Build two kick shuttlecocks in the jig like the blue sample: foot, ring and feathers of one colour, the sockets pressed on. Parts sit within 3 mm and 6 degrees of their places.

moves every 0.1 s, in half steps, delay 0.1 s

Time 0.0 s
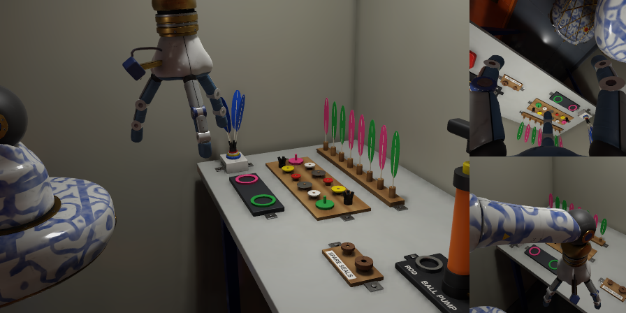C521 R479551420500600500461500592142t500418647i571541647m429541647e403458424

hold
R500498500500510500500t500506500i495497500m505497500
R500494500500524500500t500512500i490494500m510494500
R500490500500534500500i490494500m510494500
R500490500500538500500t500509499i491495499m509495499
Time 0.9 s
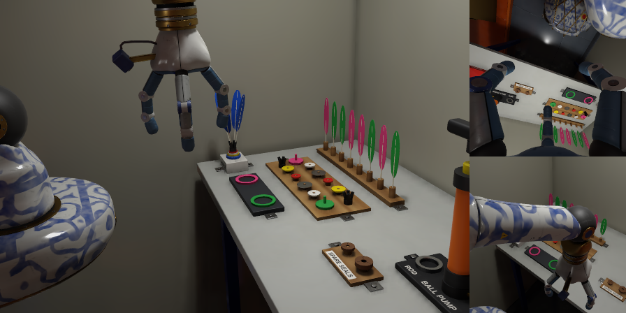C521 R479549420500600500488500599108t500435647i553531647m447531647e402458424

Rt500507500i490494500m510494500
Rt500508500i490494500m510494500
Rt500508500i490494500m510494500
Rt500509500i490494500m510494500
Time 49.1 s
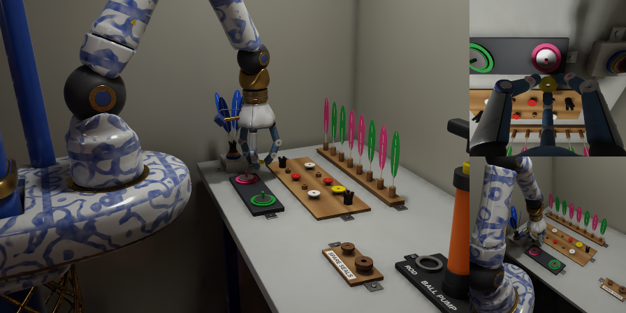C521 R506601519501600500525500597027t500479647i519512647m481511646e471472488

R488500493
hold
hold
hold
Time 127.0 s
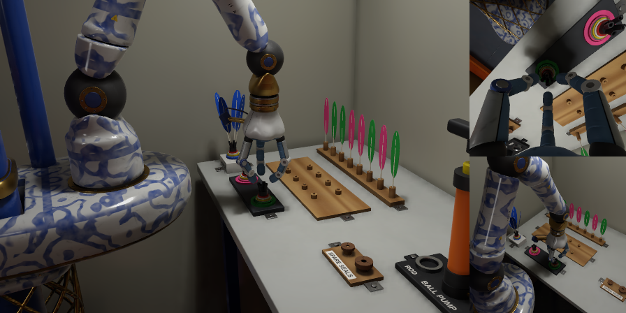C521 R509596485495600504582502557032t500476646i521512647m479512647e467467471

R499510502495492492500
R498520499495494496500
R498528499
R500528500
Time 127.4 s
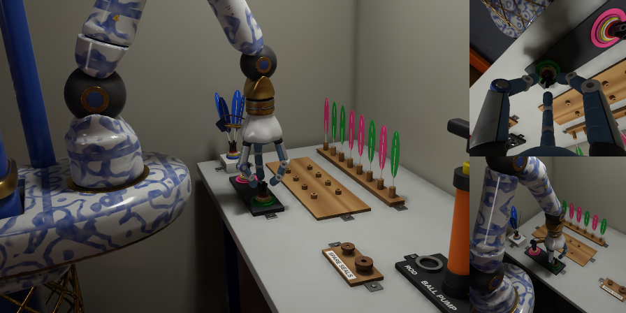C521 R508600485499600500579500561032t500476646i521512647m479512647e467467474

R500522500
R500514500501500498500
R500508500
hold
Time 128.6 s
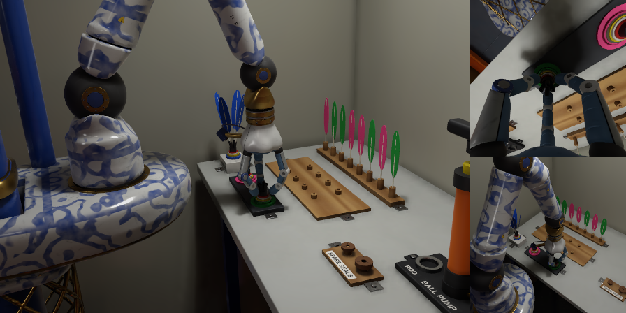C521 R509604485500600500579500561026t500478646i518511647m481511647e472469475

Rt500504501i495497500m505498500
Rt500504500i495497500m505498500
Rt500506500i495497500m505497500
Rt500506500i499499500m501499500
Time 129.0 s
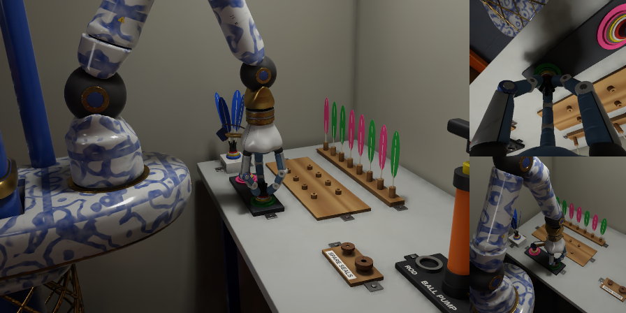C521 R509604485500600500579500561016t500483647i513508647m486508647e472469475

Rt500503499i496497498m504498498
Rt500505497i491495495m508495495
Rt500506496i489494494m510494494
hold
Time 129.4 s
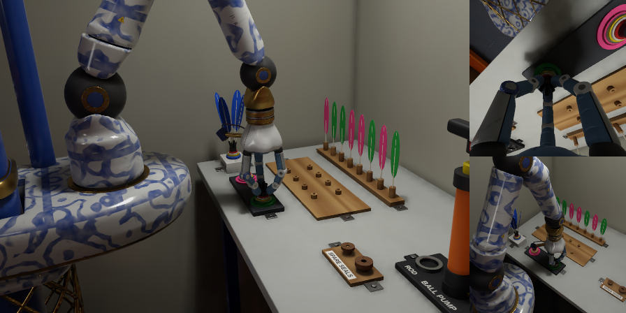C521 R509604485500600500579500561013t500484647i512507647m487507647e472469475

Ri491495495m509495495
hold
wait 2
R500498500500502500500
R500498500500506500500
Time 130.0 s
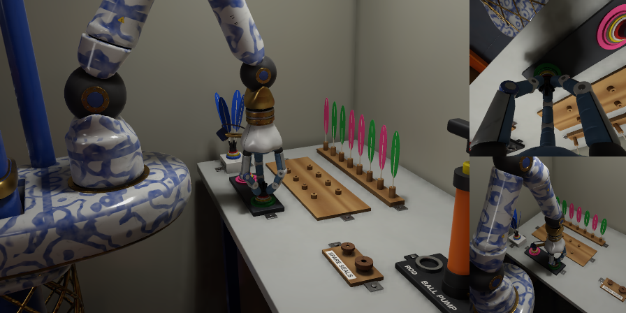C521 R509604485500600500580500561013t500484647i512506647m487507647e472469475

R500500500500510500500
R500500500500510500500
R501500498500510500500
R501500498500512500500t500506497i491497496
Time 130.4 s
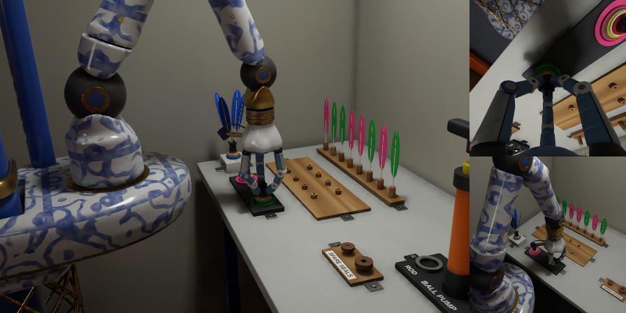C521 R509604485500600500583500555013t500484647i512506647m488507647e472469475

R500500500
R500500500500504500500
hold
hold
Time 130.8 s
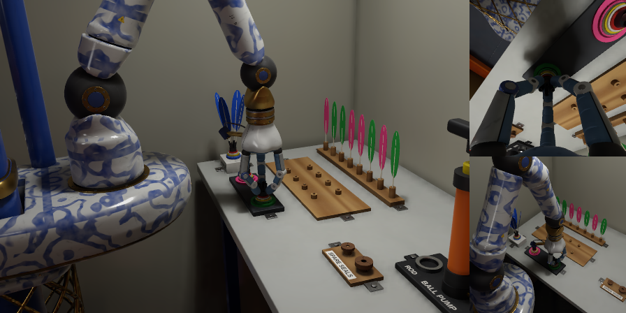C521 R509604485500600500586500551013t500485646i512507647m488507647e472469476

Rt500503499i495498498m504497498
Rt500501500i499500500m501500500
Rt500499500i501500500m499500500
Rt500498500i501501500m499501500
Rt500498499i502501499m498501499
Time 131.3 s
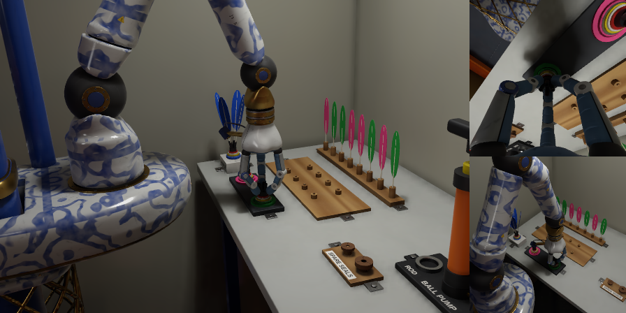C521 R509604485500600500586500551016t500483647i514507647m486508647e471469476

Rt500497499i502501499m497501499
Rt500493500i508505499m493504500
Rt500494500i507504500m494503500
Ri505503500
Rt500499500m498501500
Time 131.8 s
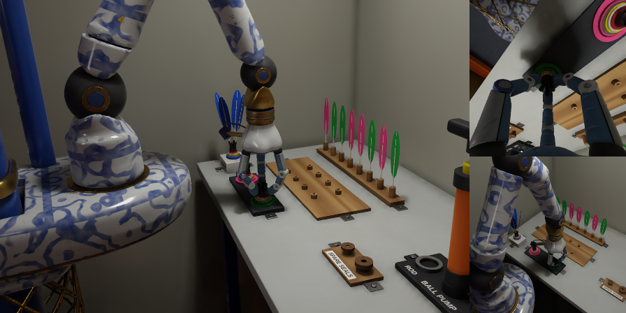C521 R509604485500600500586500551028t500477646i519511646m481511646e472469476

R500496500
R500488500
R500476500
R500464500
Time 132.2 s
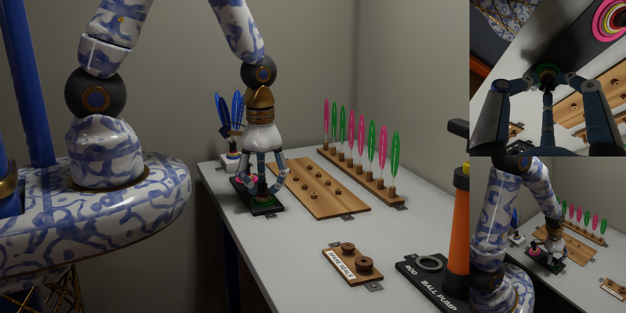C521 R509603485500600500586500551031t500476646i521512646m480512646e471469475

R500462500
R498472499
R500484500
hold
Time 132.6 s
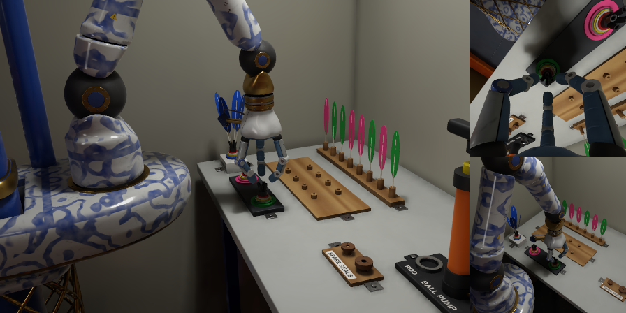C521 R508596485500600500586500551031t500476646i521512646m480512646e465466474

R500498500
hold
R500498500
hold
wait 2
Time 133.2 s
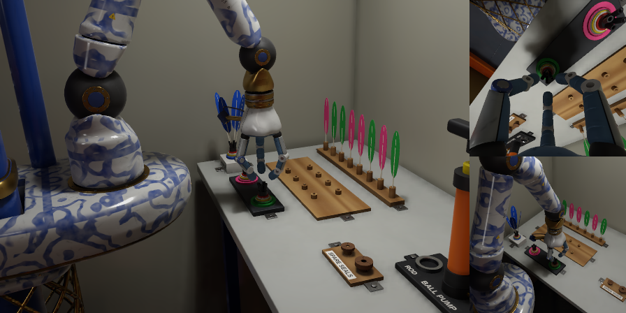C521 R508595485500600500586500551031t500476646i521512646m480512646e464465474

R500488500t500502500i499500500m501499500
R502472501t500503499i495498498m504497498
R506446507t500502500i498499500m501499500
R514430518500502500500t500501500i499499500m501499500
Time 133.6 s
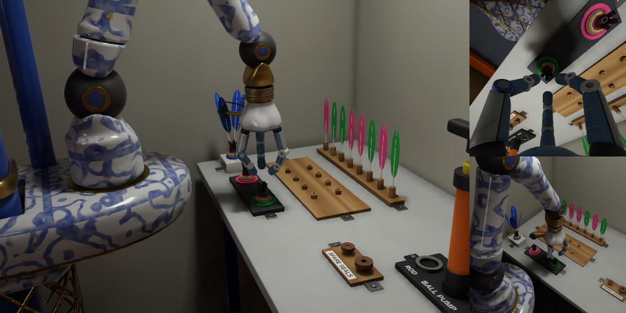C521 R509591485500600500586500551027t500478646i519511646m481511646e462464473

R533434542498506499500t500504499i496498499m504498499
R552448567500508500500t500499500i501500500m500501500
R562460579499508502500t500503499i496498499m504498499
R565464582500508500500t500500501i501500501m499500501
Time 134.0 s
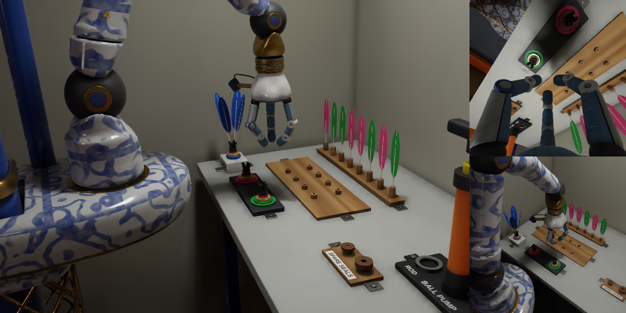C521 R517578496500600500588500547024t500480646i517510645m483510645e457463474

R565466582500510500500t500502500i498499500m502499500e538522542
R564468584501510498500t500504499i494497498m505497498
R566470585501510498500t500500501i501501501m499501501
R567472583501510498500m498501501
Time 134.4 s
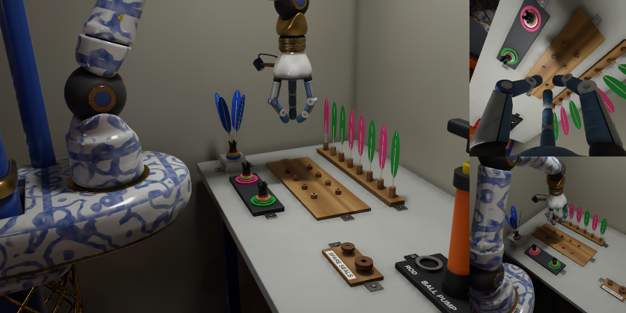C521 R530571513500600499591501541017t500482645i514508645m486508645e465467482

R566480585503508499500
R567486587503508499500t500499500
R570492586501510498500
R570496586501510498500
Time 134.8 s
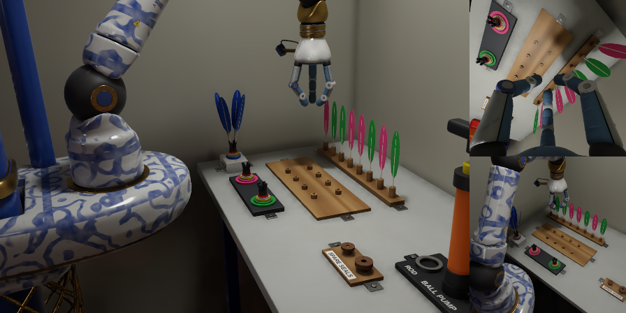C521 R544567532499600499594501535023t500481647i517510647m483510646e476476492

R570498586501510498500
R566504585503510499500
R553524565
R534548541501504498500
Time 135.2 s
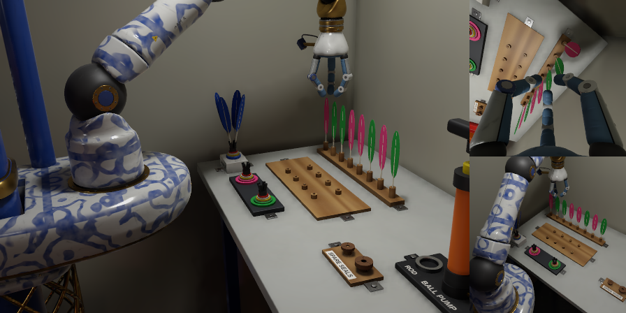C521 R557567549499600499596501528023t500480647i517510647m483510646e489495504

R516562519
R506568507
R500554500
R501534498
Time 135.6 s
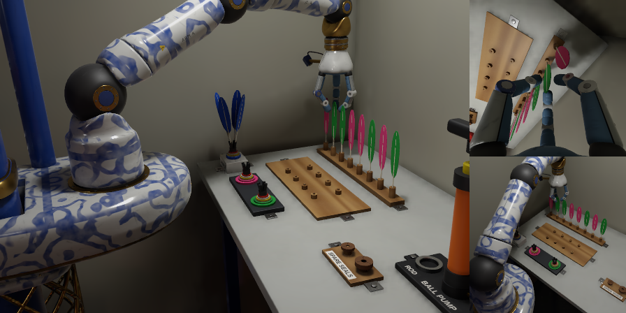C521 R560580553500600499596501527023t500480647i517510647m483510646e494506508

R500516500
R501508498
hold
R500500500
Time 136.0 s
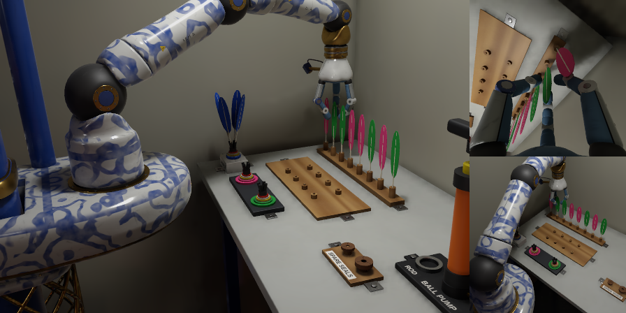C521 R560584553500600499596500527023t500480647i517510647m483510646e494507508

hold
R500500500
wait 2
Rt500505500i495497500m504498500
hold
Rt500505500m504498500
Rt500505500i495497500m504498500
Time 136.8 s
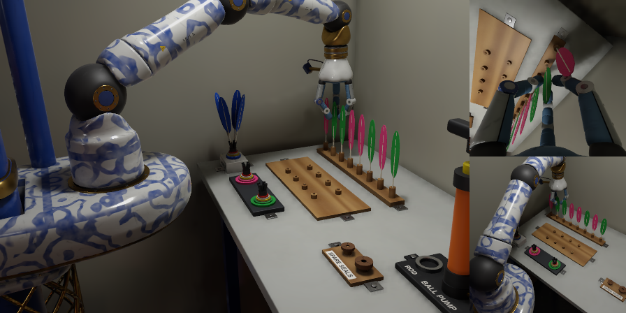C521 R560584553500600499596500527016t500484647i514508647m486508646e494507508

Rt500505500i495497500m504498500
Rt500505500i495497500m504498500
Rt500505500i495497499m504497500
Rt500505500i495497499m504497500
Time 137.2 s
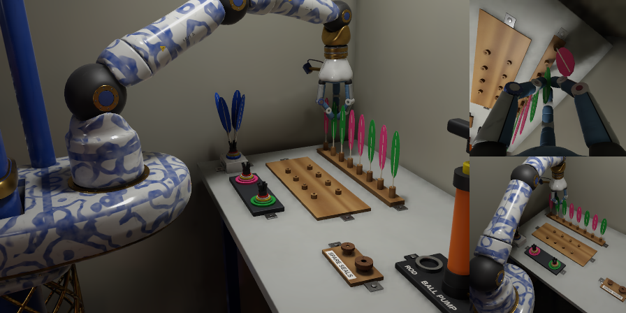C521 R560584553500600499596500527005t500490647i509505647m490506647e494507508

Rt500500499i499499500m504497500
Rt500499499m505497499
Rt500504498i497498498m502498498
Rt500507498i495497497m502498498
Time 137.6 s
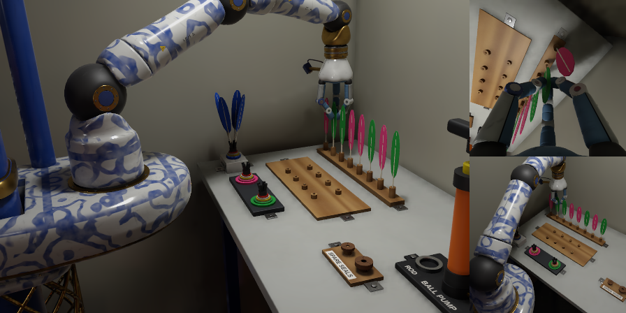C521 R560584553500600499596500527002t500489647i508505647m493505647e494507508

R500496500
R500492500t500505498i496496498
R500480500m503497498
R500464500
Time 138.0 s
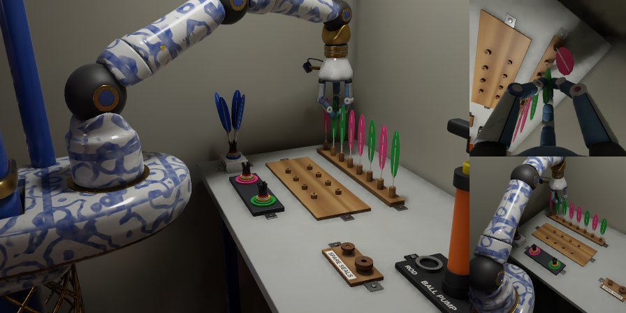C521 R560583553500600499596500527001t500492647i506505647m492505647e494507508

R498446499
R499432497
R488434481501508498500
R471454453500520494500
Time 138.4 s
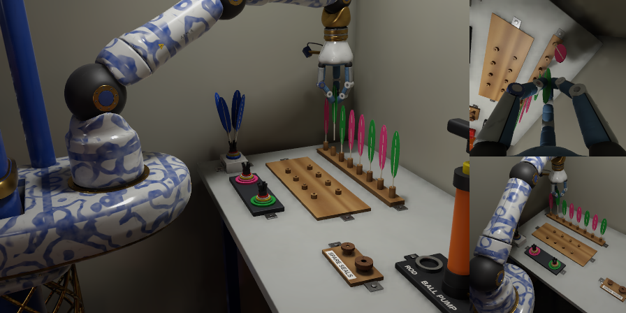C521 R560571553500600500596500527001t500492647i506505647m493505647e493504508

R453472427500528489500
R444490415500532489500
R443500412500534489500
R444504410498536489500
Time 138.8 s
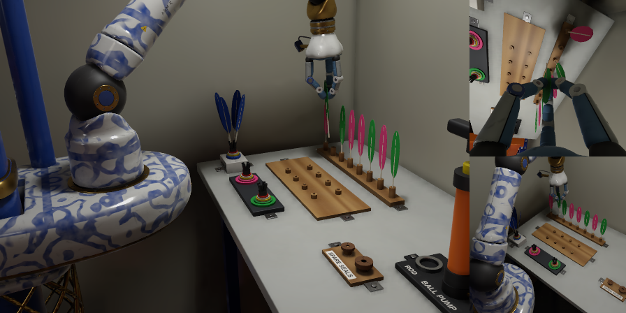C521 R551566538508600500599492506001t500492647i506505647m493505647e481484499

R443502412497536490500i497495497m502497498
R443504412497536490500
R443504412499534491500
R443504412500534489500
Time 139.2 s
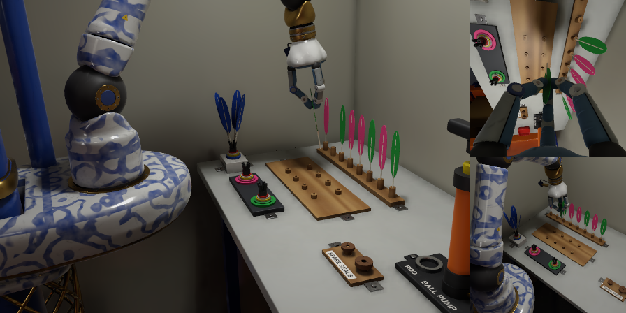C521 R540567519516599496597484481001t500492647i506504647m493505646e466470491

R441504413498534489500
R436506416497534490500
R431506427498528493500
R425510444498518495500
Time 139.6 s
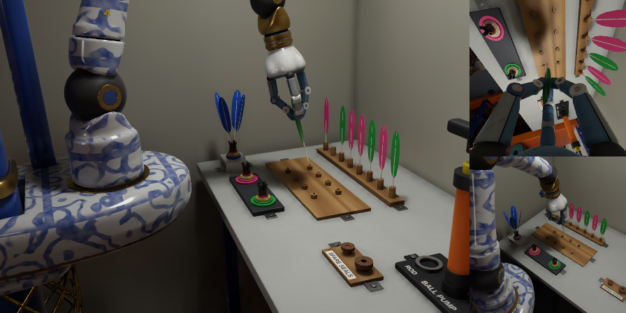C521 R528568501523597492588476458001t500492647i507504647m493505646e453463481

R433510462
R452506480497504501500
R476504491499502502500
R488502498
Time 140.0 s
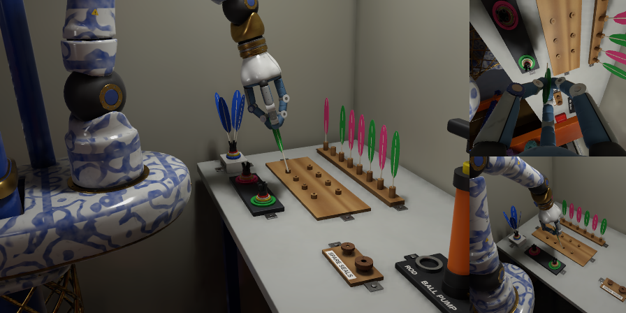C521 R516570493524597490584474453001t500492647i507504647m493505646e443460472

hold
hold
hold
hold
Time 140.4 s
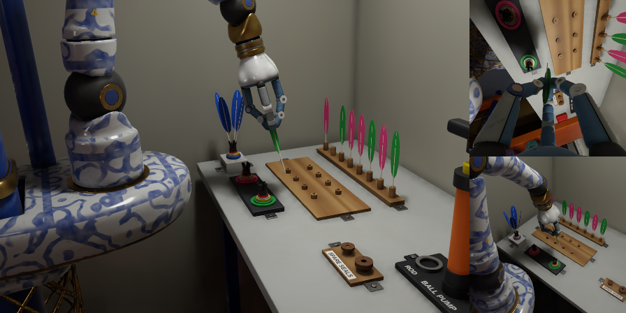C521 R515570493524597490584475453001t500492647i507504647m493505646e442459471

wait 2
R490500498
R478500496
R461500490503502499500i497496498m501497499
R449500487
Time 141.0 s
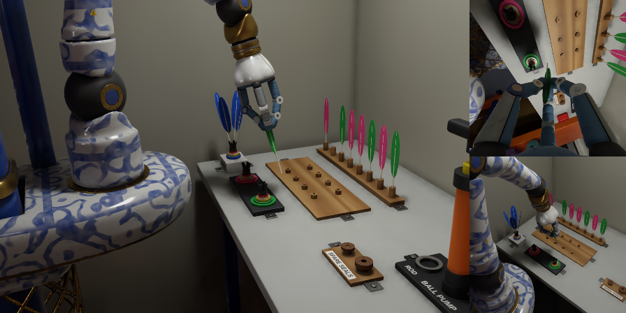C521 R512570493524597490584475453001t500492647i507504647m493505646e441459470

R442500484503504499500
R444502485502504501500
R463508490
R485512494
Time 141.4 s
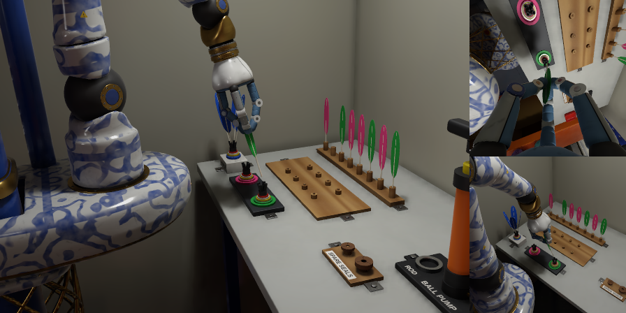C521 R500570489524597491583475450001t500492647i507505647m492505646e433458461

R496510499
R499506497
hold
R500500500
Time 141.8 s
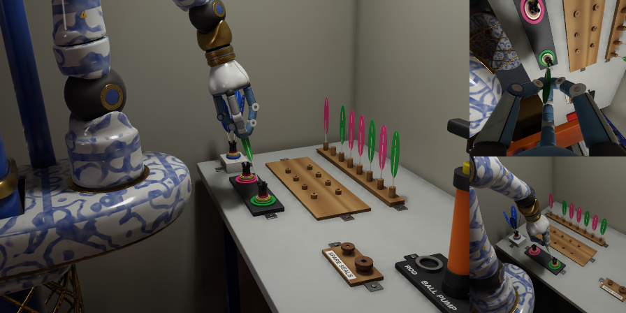C521 R499572489524597491583475450001t500492647i507505647m492505646e432458461

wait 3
R500502500
hold
R501504498
hold
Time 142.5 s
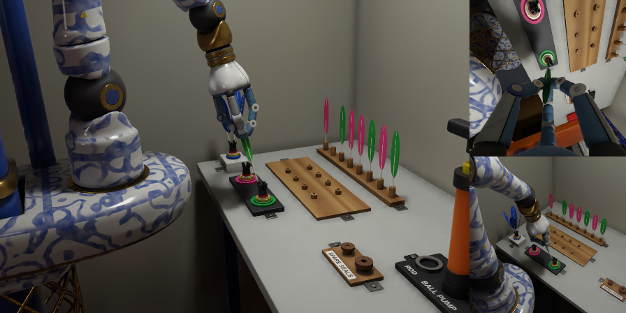C521 R499573489524597491583475450001t500492647i507505647m492505646e433458461

R503504499
R502506501
R502508501
R501508498
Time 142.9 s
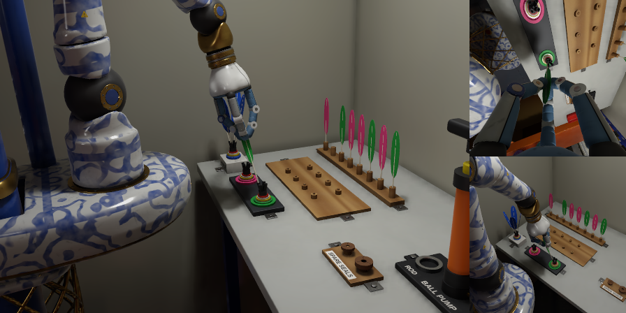C521 R500574489524597491583475450001t500492647i507505647m492505646e433458462

R501510498501500498500
R503512499
R502512501
R500510500
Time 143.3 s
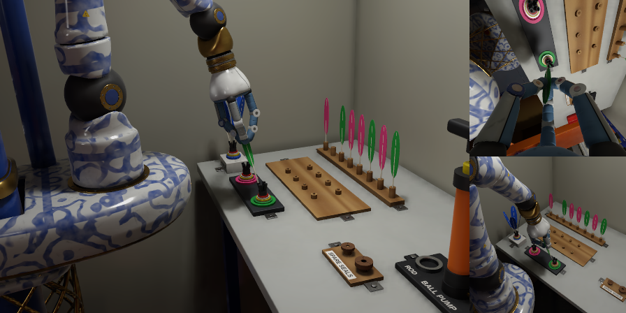C521 R500576489524597492583475450001t500492647i507505647m492505646e435458464

R500506500499500497500
hold
hold
R500500500
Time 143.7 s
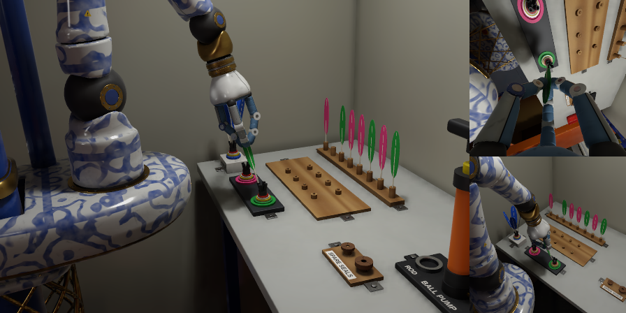C521 R500577489525596491583474450001t500492647i507505647m492505646e436458465

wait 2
Rt500502499i499498499m501498500
Rt500501500i499500500m501500500
Rt500499500i501501500m499500500
Rt500498500i502501500m498501500
Rt500498500i502501500m497501500
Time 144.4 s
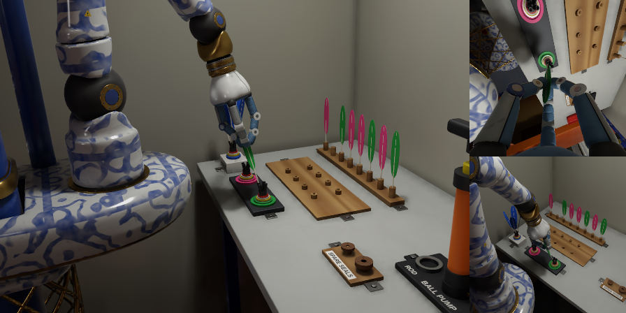C521 R500577489525596491583474450003t500490648i507506647m492506647e436458465

Rt500497500i503501500m497501500
Rt500492500i508504500m492504500
Rt500491500i509504500
Rt500493499
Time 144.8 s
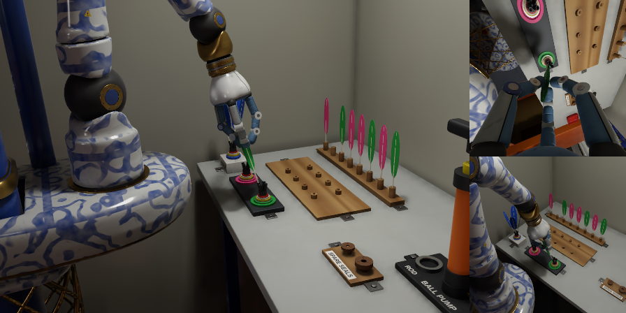C521 R500577489525596491583474450013t500485647i512508647m487508647e436458465

hold
hold
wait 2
R500498500
R496488500
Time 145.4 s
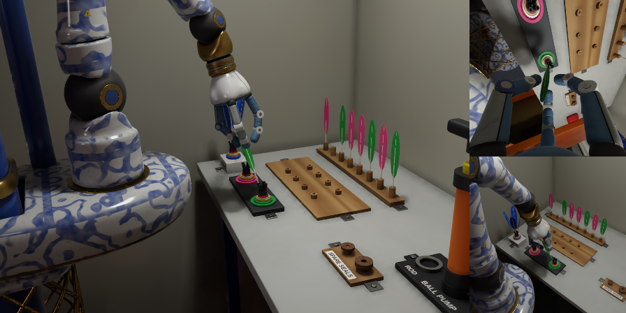C521 R500577489525596491583474450024t500480646i517510647m483510647e436458465

R492472503
R488452504
R483432506
R503432503501496503500
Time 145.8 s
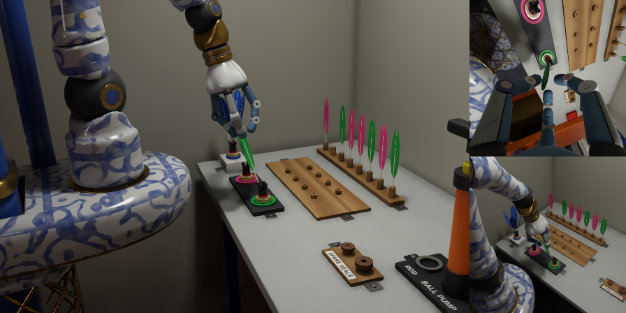C521 R498570489526596491583473450024t500480646i518510647m483510647e431458460

R545454500500486506500
R585480496498476510500
R605496493498470510500
R611502489498470510500
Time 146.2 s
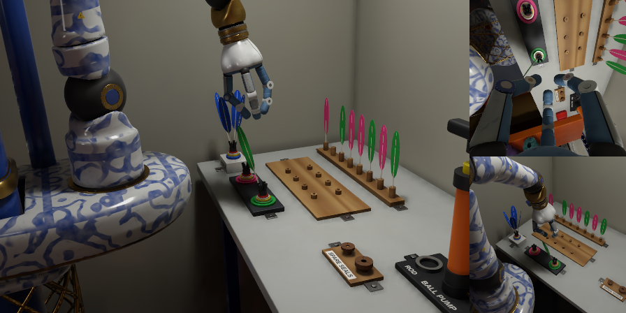C521 R509562489521598494589478461024t500480646i518510647m483510647e432459459

R614504487499470508500
R614506487501468509500
R614508487501468509500
R613508489499470508500
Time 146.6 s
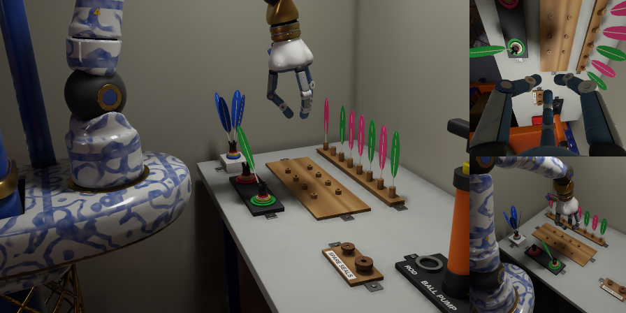C521 R532563487514599498597485482024t500480646i518510647m483510647e450461475

R613510489499470508500
R613510489499468508500
R613510489501468509500
R613510489501470509500
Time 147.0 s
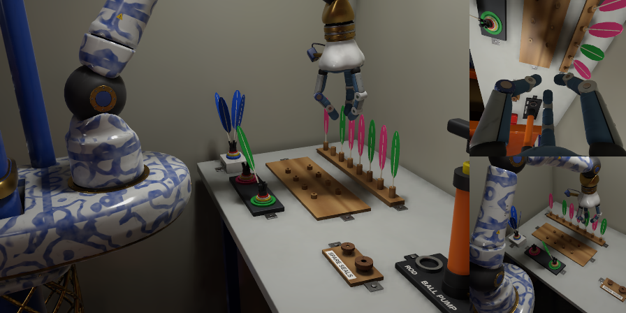C521 R556564486507600499600493505024t500480646i518510647m483510647e472471483

R613510489499470508500
R598522490499474508500
R569544494500482504500
R538560495502490501500
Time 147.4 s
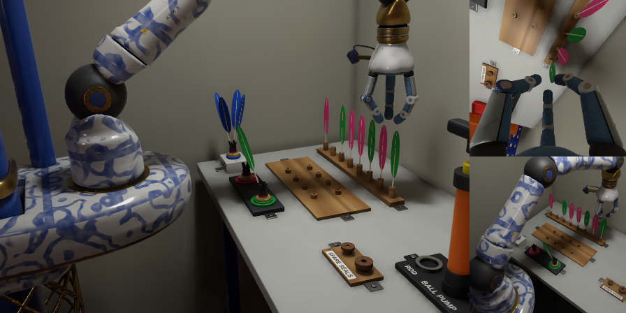C521 R577568484500600499597500524024t500480646i518510647m483510647e494489482

R514568497
R503562499
R500546500498500499500
R500526500
